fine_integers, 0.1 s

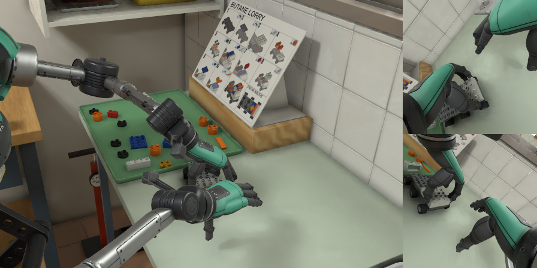R 566 -95 65, 26 29 -92, 77 52 38, 96, tips 15 -12 123, 21 106 124, 4 106 125, -13 107 122, -28 104 102. L 549 15 50, -2 1 -100, -100 1 2, 57, tips 15 -7 124, 24 -80 125, 6 -80 124, -10 -43 56, -22 -42 51. Base. Camera 391 -802 674, 14 86 -49, 99 -16 1
56612,-9516,6458,13782,26448,5821,9600,1496,-1205,12306,2110,10567,12423,397,10635,12531,-1253,10672,12162,-2814,10438,10222,54888,1457,4997,22062,-22266,-300,5743,1500,-723,12424,2388,-7962,12521,635,-7970,12436,-1037,-4318,5609,-2208,-4216,5090,0,0,0

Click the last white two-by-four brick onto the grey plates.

56708,-9524,6455,13788,26450,5813,9600,1492,-1201,12307,2112,10562,12425,393,10631,12533,-1256,10666,12163,-2816,10434,10224,54856,1518,5057,22130,-22333,-182,4270,1857,-4364,11745,2233,-6181,12246,537,-6313,12013,-1050,-4345,5604,-2167,-4216,5077,-2,0,0
